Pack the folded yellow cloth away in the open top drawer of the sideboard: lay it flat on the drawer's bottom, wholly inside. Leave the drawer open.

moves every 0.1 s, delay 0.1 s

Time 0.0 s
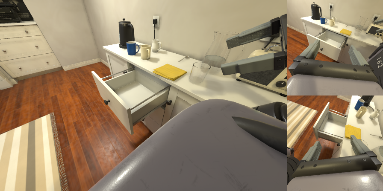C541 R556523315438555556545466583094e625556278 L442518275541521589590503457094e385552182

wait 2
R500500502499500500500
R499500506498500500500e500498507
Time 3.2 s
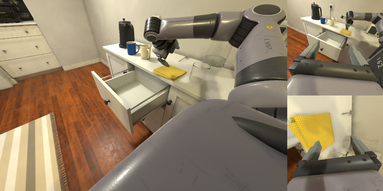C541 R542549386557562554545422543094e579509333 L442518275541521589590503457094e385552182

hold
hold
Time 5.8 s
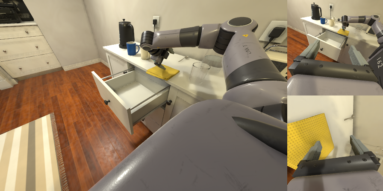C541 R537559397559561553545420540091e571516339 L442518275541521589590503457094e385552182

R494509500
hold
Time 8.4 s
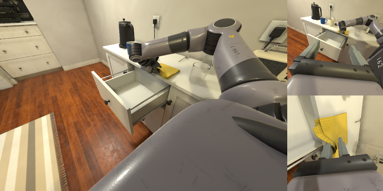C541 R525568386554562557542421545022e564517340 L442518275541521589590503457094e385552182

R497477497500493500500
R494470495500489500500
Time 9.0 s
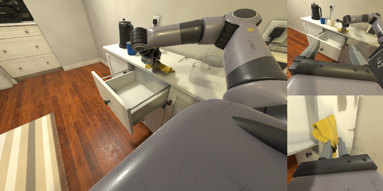C541 R519551382533562571526422556022e572511336 L442518275541521589590503457094e385552182

R482482496499481500500
R478485500499482500500
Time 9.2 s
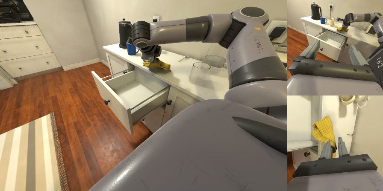C541 R515548381524563574518422560022e574511335 L442518275541521589590503457094e385552182

R474487503499482501500
R469489507499482501500
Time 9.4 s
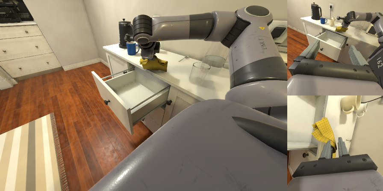C541 R511546382516563576513423562022e574510335 L442518275541521589590503457094e385552182

R466491510499482500500
R462493514499481500500
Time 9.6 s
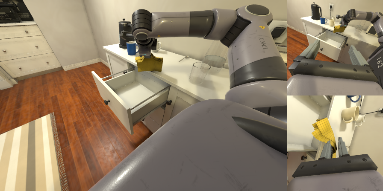C541 R502544384504564577502423564022e573509335 L442518275541521589590503457094e385552182

R461495516499481500500e487496502
R461496518499481500500
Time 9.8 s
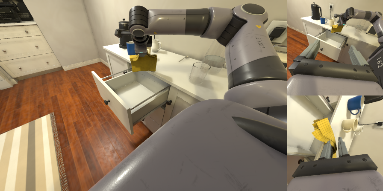C541 R496543387496565576496424565022e570509336 L442518275541521589590503457094e385552182

R462497520499482500500
R463498522499482500500
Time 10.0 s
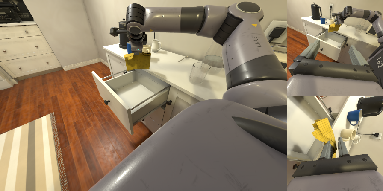C541 R488542391486566574487425564022e566509337 L442518275541521589590503457094e385552182

R465499523499481500500
R467500525499481500500
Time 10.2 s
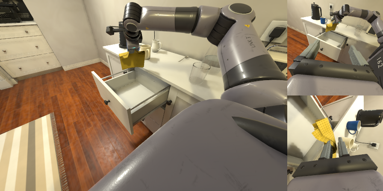C541 R478542396474567570476425562022e563510338 L442518275541521589590503457094e385552182

R469501527499481500500
R470502529499481500500
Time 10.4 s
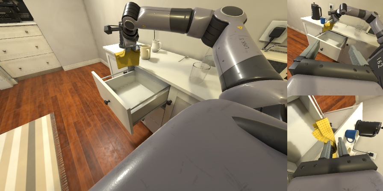C541 R473542401467567567470426560022e559511339 L442518275541521589590503457094e385552182

R472503528499482499500
R475503525499484499500
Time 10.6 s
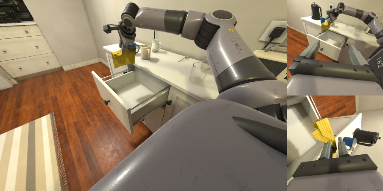C541 R466542408458568560460427555022e554514340 L442518275541521589590503457094e385552181

R480503519499488500500
R489502511500493500500
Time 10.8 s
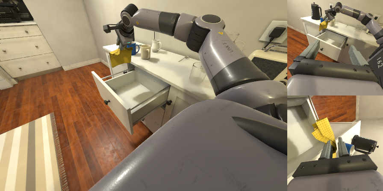C541 R462543411453568556456427552022e548516340 L442518275541521589590503457094e385552182

hold
hold
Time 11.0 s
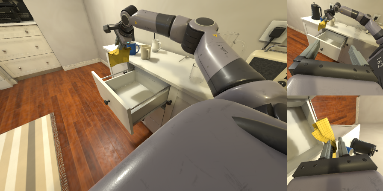C541 R462543412452568556455427551022e547516341 L442518275541521589590503457094e385552182

hold
R500512501
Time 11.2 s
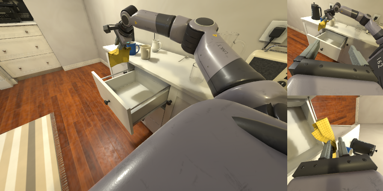C541 R462543412452568556455427551022e547516341 L442518275541521589590503457094e385552182

R500525501
R500540501499500500500
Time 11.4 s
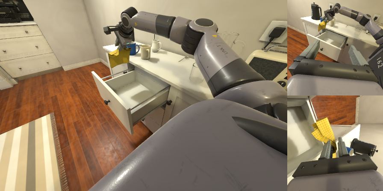C541 R462550412453568556455427552022e548518341 L442518275541521589590503457094e385552182

R501548500e505514504
R500553500
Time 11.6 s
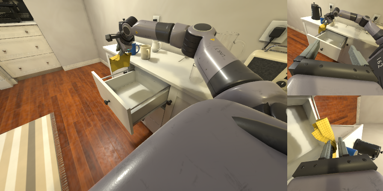C541 R462560412452569555456427552022e549521342 L442518275541521589590503457094e385552182

R500553500500500499500
R500553500
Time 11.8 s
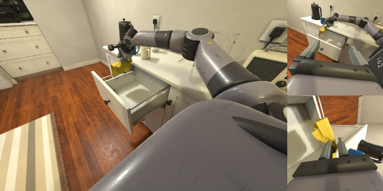C541 R462571412453569555455428552022e549525343 L442518275541521589590503457094e385552182

R501552500499500499500
R503549497
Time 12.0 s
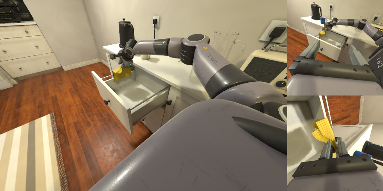C541 R462582412453570554455428553022e548529343 L442518275541521589590503457094e385552182

R506543493498500498500
R511536487497500497500
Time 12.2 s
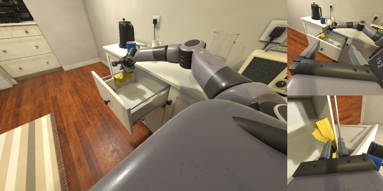C541 R463589410454571554454429554022e548533344 L442518275541521589590503457094e385552182

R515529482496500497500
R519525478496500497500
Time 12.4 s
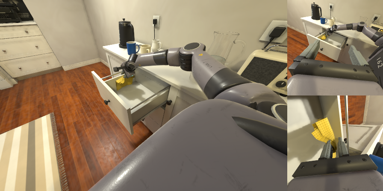C541 R467596406456574551452432556022e551534344 L442518275541521589590503457094e385552182

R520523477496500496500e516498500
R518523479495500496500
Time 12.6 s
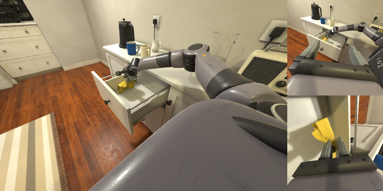C541 R470600402457575550451434557022e555534344 L442518275541521589590503457094e385552182

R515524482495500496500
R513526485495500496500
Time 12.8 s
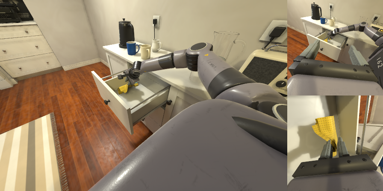C541 R474605398460578547449438560022e557534344 L442518275541521589590503457094e385552182

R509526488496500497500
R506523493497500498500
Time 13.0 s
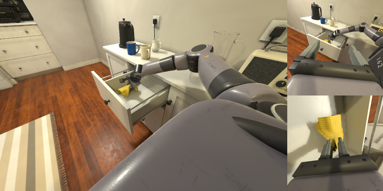C541 R476610395462581545448441561022e557536344 L442518275541521589590503457094e385552182

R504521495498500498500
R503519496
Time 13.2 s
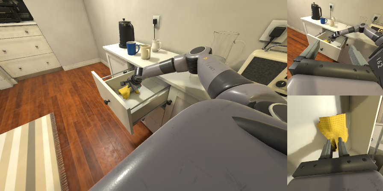C541 R477616394463582543447443562022e557538344 L442518275541521589590503457094e385552182

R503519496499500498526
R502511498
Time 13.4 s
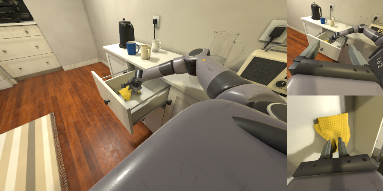C541 R477619394463583543446444563022e556540344 L442518275541521589590503457094e385552182

R501505498
hold
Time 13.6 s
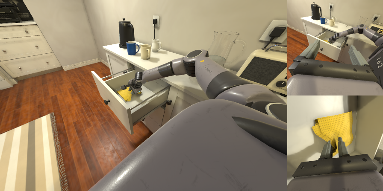C541 R478620393464583543446444563039e556540344 L442518275541521589590503457094e385552182

hold
hold
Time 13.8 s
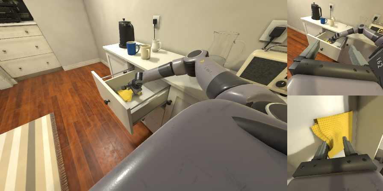C541 R478620393464583543446444563048e556540344 L442518275541521589590503457094e385552182

hold
hold
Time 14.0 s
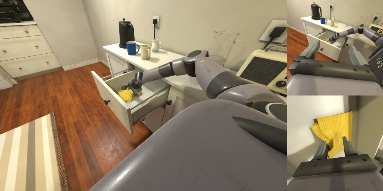C541 R478620393464583543446444563048e556540344 L442518275541521589590503457094e385552182

R505494495
R509488490500500500507
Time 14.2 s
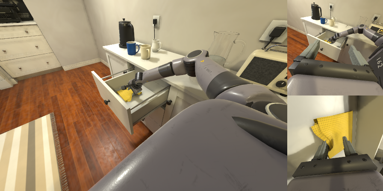C541 R479618392464583543446444563048e557540344 L442518275541521589590503457094e385552182

R509478489500500501500
R504469491501500502520
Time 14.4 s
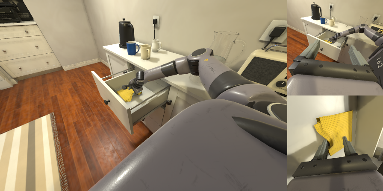C541 R480615390463583543446444563055e561537344 L442518275541521589590503457094e385552182

R497458496502500502500e513481497
R492450501503500502510e506481498
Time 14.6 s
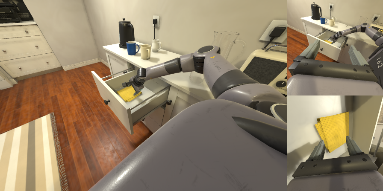C541 R479604389462581545447441561078e564534343 L442518275541521589590503457094e385552182

R491446503504500503500e507481497
R492446502505500504507e509482496
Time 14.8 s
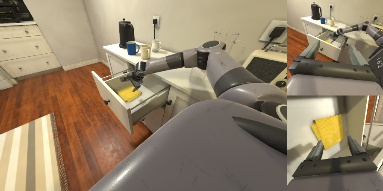C541 R478593390460578547449438559085e566530343 L442518275541521589590503457094e385552182

R493446500505500505500e508483496
R494445499506500505506
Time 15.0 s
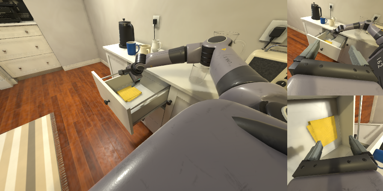C541 R477584390458576549450435558085e568527342 L442518275541521589590503457094e385552182

R496446499506500505500
R496449499506500505503
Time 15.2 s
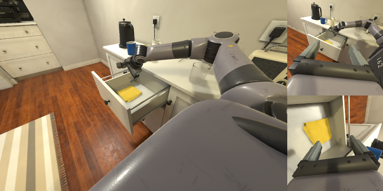C541 R476573389455572553453431555091e570524341 L442518275541521589590503457094e385552182

R496457499505500504500
R498469499504500503500
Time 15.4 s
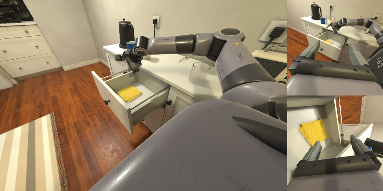C541 R475563389453568555455427552094e571522340 L442518275541521589590503457094e385552182

R499484499
hold
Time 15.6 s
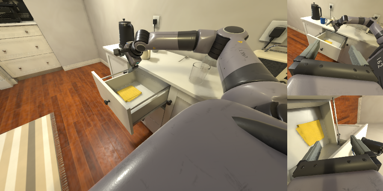C541 R475559389452567556456426551094e572521340 L442518275541521589590503457094e385552182

hold
hold
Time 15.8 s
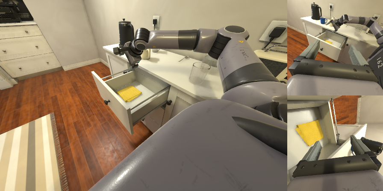C541 R475559389452567556456426551094e571521340 L442518275541521589590503457094e385552182

hold
hold
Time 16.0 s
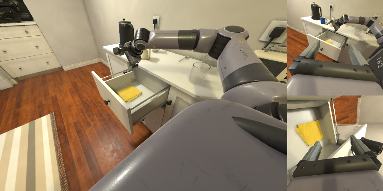C541 R475559389452567556456426551094e571521340 L442518275541521589590503457094e385552182

hold
hold
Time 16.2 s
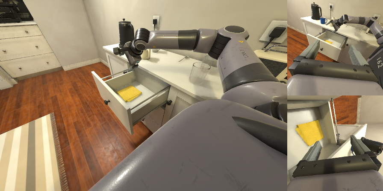C541 R475559389452567556456426551094e571521340 L442518275541521589590503457094e385552182

hold
hold
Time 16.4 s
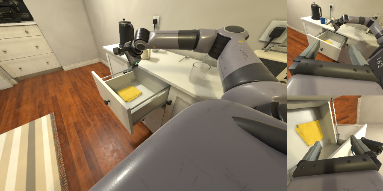C541 R475559389452567556456426551094e571521340 L442518275541521589590503457094e385552182

hold
hold
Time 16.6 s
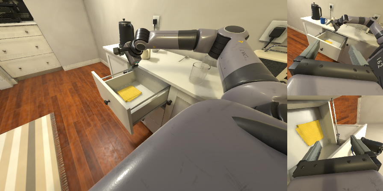C541 R475559389452567556456426551094e571521340 L442518275541521589590503457094e385552182

hold
hold
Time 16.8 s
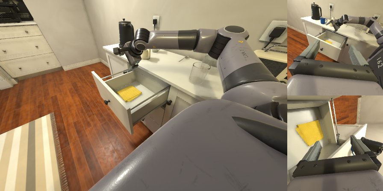C541 R475559389452567556456426551094e571521340 L442518275541521589590503457094e385552182

hold
hold
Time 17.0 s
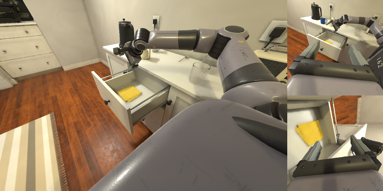C541 R475559389452567556456426551094e571521340 L442518275541521589590503457094e385552182

hold
hold
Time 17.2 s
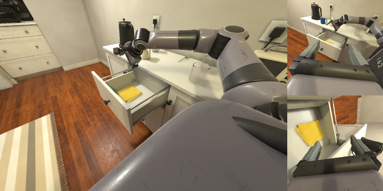C541 R475559389452567556456426551094e571521340 L442518275541521589590503457094e385552182

done
